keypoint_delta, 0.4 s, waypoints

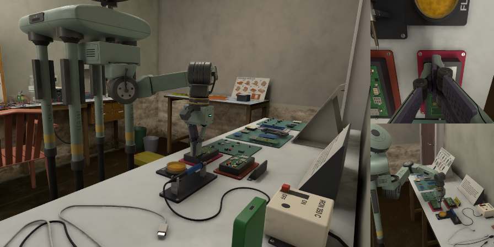R 46 245 745, 0 100 0, -81 0 59, 0. Base. Camera 289, 1 21 98, 100 -3 0

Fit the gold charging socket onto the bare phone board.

R500514500500500500500500500 B500500500
